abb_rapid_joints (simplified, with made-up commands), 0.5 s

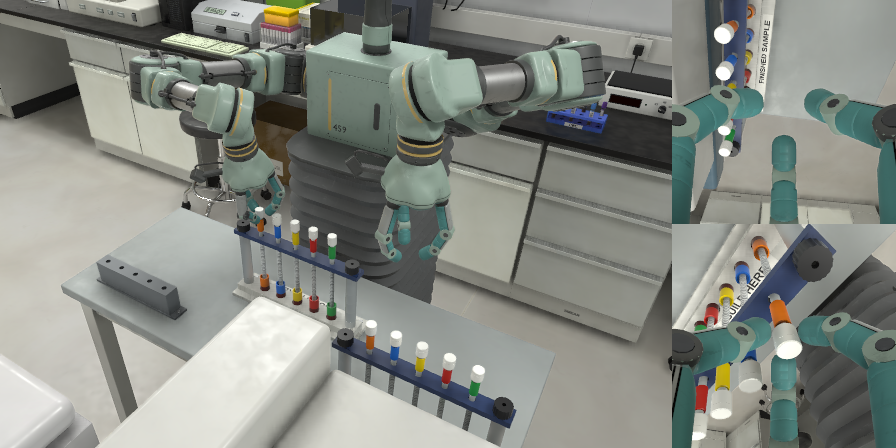R joints 101 18 -88 96 -107 120 29, 425 -36 226, -23 0 -97, -96 -17 23, 21, tips 0 -18 146, 17 10 146, -15 8 146. L joints 132 42 -122 82 -98 115 -147, 519 316 339, 0 0 -100, -78 -62 0, 32, tips 0 24 147, 21 -12 147, -21 -12 147. Torso joints 337. Base. Camera 1139 555 831, -71 -42 -57, -51 86 1
T_ROB_R: MoveAbsJ [101.1,18.1,-87.8,95.8,-106.7,120.1,29.0], v10, fine, tool0;
T_ROB_R: g_MoveTo 20.6;
T_ROB_R: Set_thumb [0.0,-18.3,145.6];
T_ROB_R: Set_index [16.8,9.8,145.9];
T_ROB_R: Set_middle [-14.9,8.4,145.8];
T_ROB_L: MoveAbsJ [132.4,41.7,-121.6,81.6,-98.0,114.6,-147.4], v10, fine, tool0;
T_ROB_L: g_MoveTo 31.8;
T_ROB_L: Set_thumb [0.0,23.8,146.6];
T_ROB_L: Set_index [20.8,-12.0,146.7];
T_ROB_L: Set_middle [-20.7,-11.9,146.8];
Set_torso [337.1];
Set_base [0.0,0.0,0.0];

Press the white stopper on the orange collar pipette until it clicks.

T_ROB_R: MoveAbsJ [104.1,18.6,-86.5,99.0,-108.0,119.9,31.9], v40, fine, tool0;
T_ROB_R: g_MoveTo 26.1;
T_ROB_R: Set_thumb [0.0,-20.8,146.1];
T_ROB_R: Set_index [18.0,11.0,146.9];
T_ROB_R: Set_middle [-18.2,10.6,146.8];
T_ROB_L: MoveAbsJ [132.4,41.8,-121.6,81.7,-98.0,114.6,-147.4], v10, fine, tool0;
T_ROB_L: g_MoveTo 31.5;
T_ROB_L: Set_thumb [0.0,23.9,146.6];
T_ROB_L: Set_index [20.3,-11.7,146.7];
T_ROB_L: Set_middle [-21.1,-11.4,146.8];
Set_base [0.1,0.0,0.0];
